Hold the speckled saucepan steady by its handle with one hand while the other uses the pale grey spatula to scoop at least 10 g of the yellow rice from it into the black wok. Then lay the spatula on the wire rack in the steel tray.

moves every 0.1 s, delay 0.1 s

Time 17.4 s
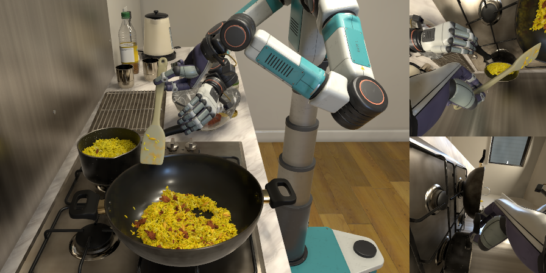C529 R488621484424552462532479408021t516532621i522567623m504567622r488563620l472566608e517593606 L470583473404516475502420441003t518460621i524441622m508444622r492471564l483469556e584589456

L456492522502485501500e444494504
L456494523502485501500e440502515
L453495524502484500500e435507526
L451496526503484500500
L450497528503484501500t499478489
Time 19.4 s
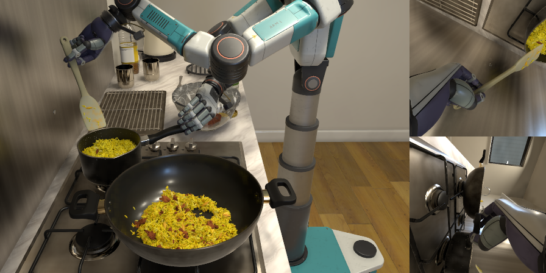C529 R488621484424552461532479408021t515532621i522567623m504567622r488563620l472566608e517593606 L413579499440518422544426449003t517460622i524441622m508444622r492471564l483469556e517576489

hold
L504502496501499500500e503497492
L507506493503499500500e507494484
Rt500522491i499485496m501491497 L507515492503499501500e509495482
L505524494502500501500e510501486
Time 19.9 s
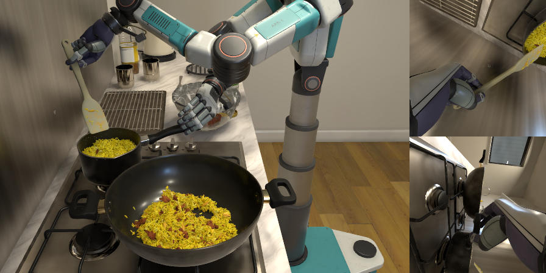C529 R488621484424552461532479408021t515532621i522567623m504567622r488563620l472566608e517593606 L415582497441519422545428448003t517460622i524441622m508444622r492471564l483469556e520574484

L505527496e509507492
L505525496501500500500
L505523494500500499500
L506522493499500499500
L506519494498500498500t498478489i498510497m497512494
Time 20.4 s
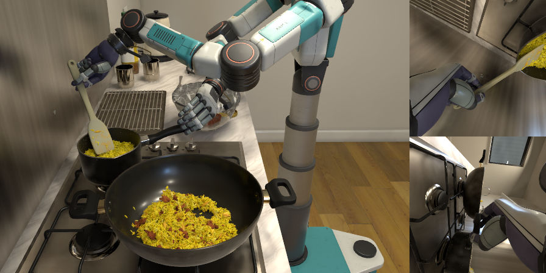C529 R488621484424552461532479408021t515532621i522567623m504567622r488563620l472566608e517593606 L418596494441520422545428447003t516460622i524441622m508444622r492471564l483469556e525579481

L505517495497500497500
L504517496496500497500
L504516496495500496500e499498499
L503515496493500494500e496492499
L503514496492500493500e495493501
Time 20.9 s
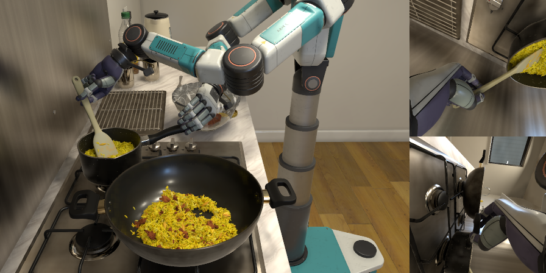C529 R489621484424552461532479408021t515532621i522567623m504567622r488563620l472566608e517593606 L420605492442518421539420454003t515460622i523441622m506444622r492471564l483469556e525579480

L504515496492500493500e495494502
L504514496492500493500e493492503
L503513496492500493500e492490504
L503512497491500492500e491490506
L501508500491499492500e489489509
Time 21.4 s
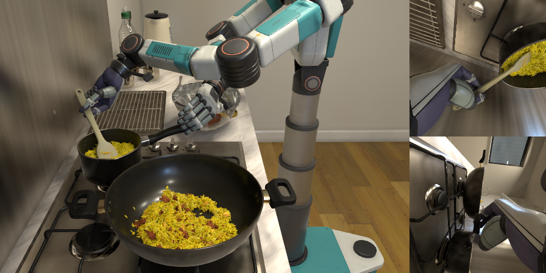C529 R489621484424552461533479408021t515531621i522567622m504567622r488563620l472566608e517593606 L422612490444512418528410467003t515461622i523441622m506445622r492471564l483469556e521574482

L498507503492499492500t500477488i499511496m499510495e486489513
L496505505492500492500e485488515
L495503507492501492500e486488516
L495501507492500492500i498510497m500508496e486488518
L496500507491500493500e487490519
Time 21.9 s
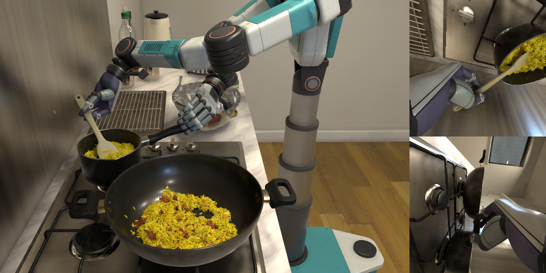C529 R488621484424552461533479408021t515531621i522567622m504567622r488563620l472566608e516593606 L420614492446508416514403482003t516461622i523441622m505445622r492471564l483469556e514568490

L496499506491500493500e489492519
L496498506492500492500t499478489i499513496e489492520
L497497505492500492500e490491519
L498496504491500493500e491493519
L498496503491500493500t497479490
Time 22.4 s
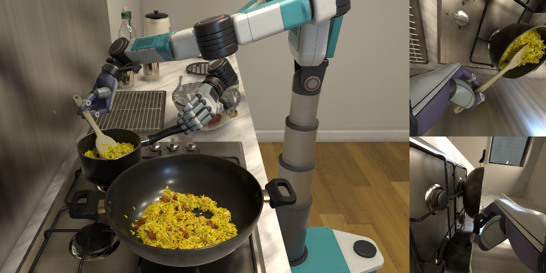C529 R488621484424552461533479408021t515531621i522567622m504567622r488563620l472566608e517593606 L418613494446502416501400498003t517460621i524440622m506445622r492471564l483469556e508564500

L498496503491500493500
L498497503493500494500
L499497502495500495500
L500498501
hold
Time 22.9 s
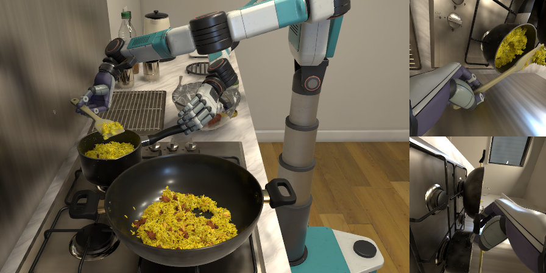C529 R488621484424552461533479408021t515531621i522567622m504567622r488563620l472566608e517593606 L417612495446498416491401509003t515460621i524441622m506444622r492471564l483469556e506564507

hold
hold
hold
L500499500499500500500
hold
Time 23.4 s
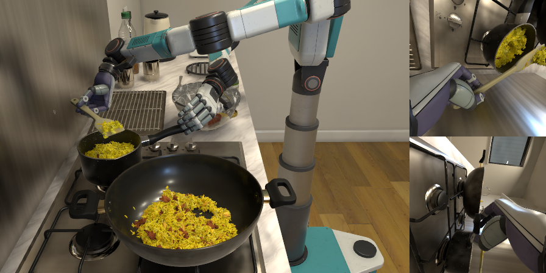C529 R488621484424552461533479408021t515531621i522567622m504567622r488563620l472566608e517593606 L417612495446497416491401509003t515460621i524441622m506444622r492471564l483469556e506564507

hold
hold
hold
hold
hold
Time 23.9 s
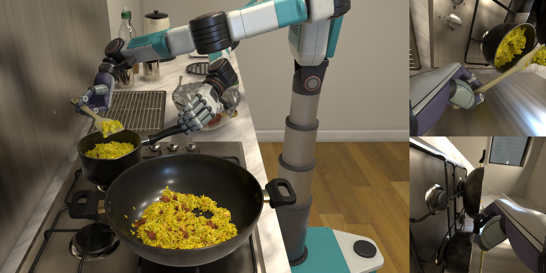C529 R488621484424552461533479408021t515531621i522567622m504567622r488563620l472566608e517593606 L417612496446497416491401509003t515460621i524441622m506444622r492471564l483469556e506564507

hold
hold
L502498497500499500500
L504497493
L507494487501498500500
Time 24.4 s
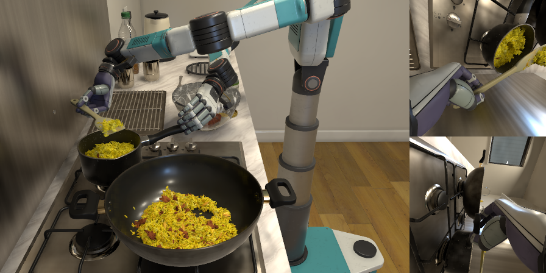C529 R488621484424552461533479408021t515531621i522567622m504567622r488563620l472566608e517593606 L417611494447497415491401509003t515460621i524441622m506444622r492471564l483469556e506563506

L510491481502496501500
L512490475501495501500
L513490472501494501500
L515492470501493500500
L517495468501493500500
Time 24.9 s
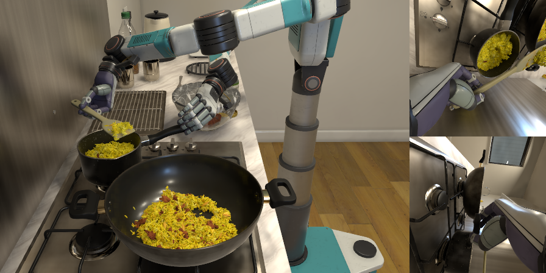C529 R488621484424552461533479408021t515531621i522567622m504567622r488563620l472566608e517593606 L424607481455499411492401505003t515460621i524441622m506444622r492471564l483469556e510560494

L518498465501493500500
L518498463500493500500
L518498464500493500500
L517497465501492500500
L516495468502493502500
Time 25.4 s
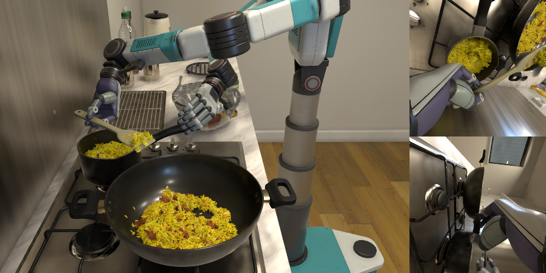C529 R488621484424552461533479408021t515531621i522567622m504567622r488563620l472566608e517593606 L434606461467500405491400503003t515460621i524441622m506444622r492471564l483469556e516559482

L514491471503494505500
L512486474505495507500
L511483477506495508500i497513496
L511482480507496510500
L511482482507497511500
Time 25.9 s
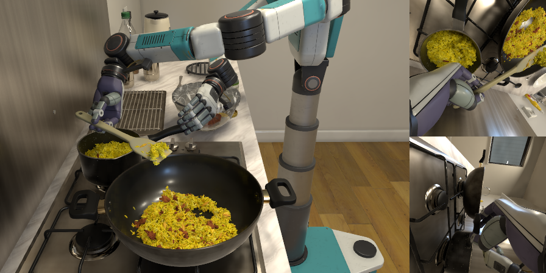C529 R488621484424552461533479408021t515531621i522567622m504567622r488563620l472566608e517593606 L441599447476506403505400493003t515460621i523441622m506444622r492471564l483469556e526555470

L512485483507497512500
L513487486507498513500
L513488490508499514500
L514489492509500516500
L514490492509500516500
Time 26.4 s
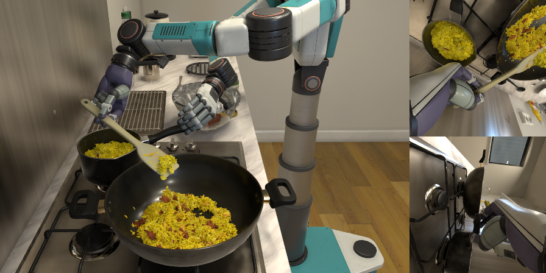C529 R488621484424552461532479408021t515531621i522567622m504567622r488563620l472566608e517593606 L448593441476514404531408478003t515461621i523442622m506444622r492471564l483469556e540552458

L515490491509500516500
L516490491509500516500
L518489490509500515500
L519487489508500515500
L520487489508500515500
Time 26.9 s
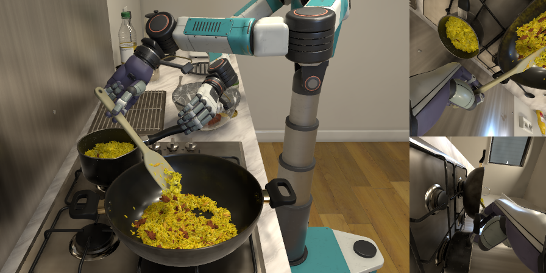C529 R488621484424552461532479408021t515531621i522567622m504567622r488563620l472566608e517593606 L457587436471522407557426465003t514461621i523442622m506444622r492471564l483469556e559550448

L519488490508500513500
L517489491507500512500
L512493493505500509500
L508495496503500505500
hold
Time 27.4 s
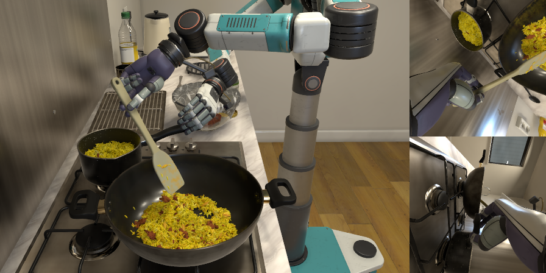C529 R488621484424552461532479408021t515531621i522567622m504567622r488563620l472566608e517593606 L465583432466526410570443457003t514461621i523442622m506444622r492471564l483469556e574547445

L501499500
Rt501522492i498485496m501490497
hold
hold
hold
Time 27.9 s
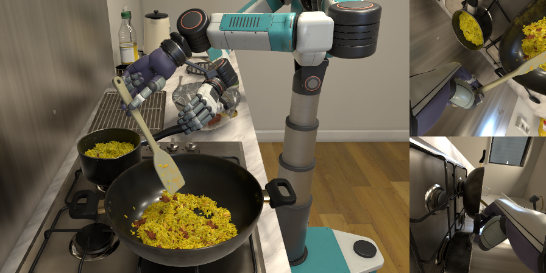C529 R488621484424552461532479408021t515531622i520566622m504566622r488563620l472566608e517593606 L465583431466526410570443457003t514461621i523442622m506444622r492471564l483469556e574547445

L500499500
hold
hold
hold
Lt501479490
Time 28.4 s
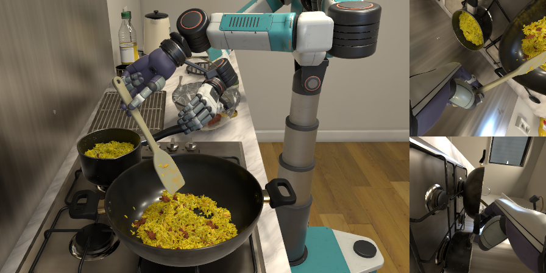C529 R488621484424552461532479408021t515531622i520566622m504566622r488563620l472566608e517593606 L465583431466526410570443457003t514461621i523442622m506444622r492471564l483469556e574547445

L500498502
L498495507499502499500
Rt501524491m501491497 L495491515497505497500
L491487525495508494500
L488485533494510493500
L486486538495511494500
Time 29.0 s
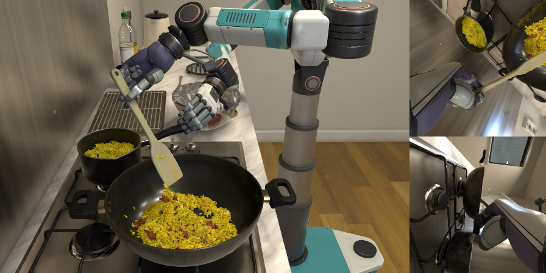C529 R488621484424552461532479408021t515531622i520566622m504566622r488563620l472566608e517593606 L462578439459524412562436454003t514461621i523442622m506444622r492471564l483469556e569547445

L484489541496513495500e478499505
L483495544498514497500e480497505
L482498546499514499500e480500506
L482500547499515500500
L482500547499515500500
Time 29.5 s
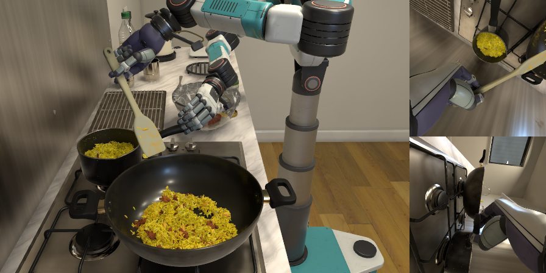C529 R488621484424552461532479408021t515531622i520566622m504566622r488563620l472566608e517593606 L451575463440522423545430444003t514461621i523442622m506444622r492471564l483469556e558547448

L482500547499515500500
L481500547499515499500
L481501547499515499500t502479490i498513495
L482501546500515500500e477499512
L483500545500515500500
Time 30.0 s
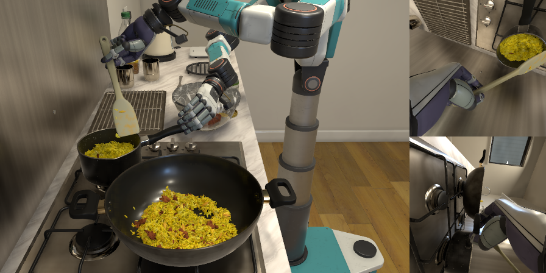C529 R488621484424552461532479408021t515531622i520566622m504566622r488563620l472566608e517593606 L440576489421522443528429435003t514461622i523442622m506444622r492471564l483469556e545549454

L485502539500513501500
L489509526502510501500
L494517513504506501500
L498525502504503501500
L501529497503501501500
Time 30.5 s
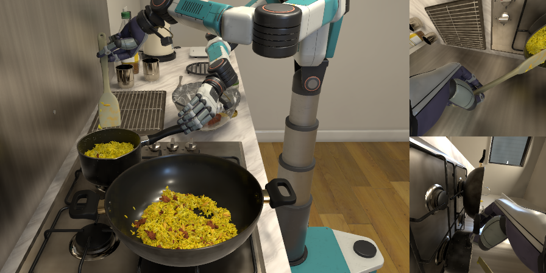C529 R488621484424552461532479408021t515531622i520566622m504566622r488563620l472566608e516593606 L433581505412522459516432429003t514461622i523442622m506444622r492471564l483469556e540552458

L502529495
L502527494
L502524493
L502521492498500499500e503504499
L502519492497500499500e502501499
